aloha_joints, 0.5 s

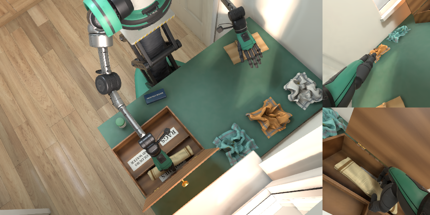R joints 41 30 -27 54 41 -49 -2, 631 -352 837, -2 0 -100, 100 4 -2, 24, tips 17 20 107, 17 73 108, 6 44 74, -10 40 66, -22 39 60. L joints -10 38 5 123 34 -62 8, 440 291 933, 14 -2 -99, -98 17 -14, 30, tips 56 -104 74, 27 -143 97, 4 -154 102, -18 -145 97, -40 -123 85. Torso joints 344. Base. Camera 867 -359 2203, -34 11 -93, 58 80 -12
[-0.175, 0.667, 0.087, 2.153, 0.600, -1.086, 0.135, 0.31, 0.056, -0.104, 0.074, 0.027, -0.143, 0.097, 0.004, -0.154, 0.102, -0.018, -0.145, 0.097, -0.040, -0.123, 0.085, 0.724, 0.529, -0.469, 0.938, 0.707, -0.863, -0.036, 0.25, 0.017, 0.020, 0.107, 0.017, 0.073, 0.108, 0.006, 0.044, 0.074, -0.010, 0.040, 0.066, -0.022, 0.039, 0.060, 0.344, 0.000, 0.000, 0.000]

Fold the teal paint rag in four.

[-0.176, 0.667, 0.088, 2.154, 0.599, -1.087, 0.135, 0.31, 0.056, -0.104, 0.074, 0.027, -0.143, 0.097, 0.004, -0.154, 0.102, -0.018, -0.145, 0.097, -0.040, -0.122, 0.086, 0.653, 0.617, -0.451, 1.164, 0.700, -0.920, 0.070, 0.25, 0.017, 0.020, 0.107, 0.017, 0.073, 0.108, 0.006, 0.044, 0.074, -0.010, 0.040, 0.066, -0.021, 0.039, 0.060, 0.344, 0.000, 0.000, 0.000]
